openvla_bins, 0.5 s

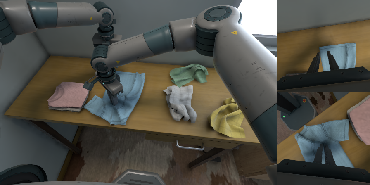R -120 44 661, 0 60 80, -66 -60 45, 11. L -140 -150 735, 0 60 80, 99 9 -7, 31. Base. Head 7 53. Camera 1412, 0 -60 -80

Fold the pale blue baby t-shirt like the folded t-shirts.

131 125 119 127 124 122 11 128 128 128 128 128 128 62 128 128 128 128 128
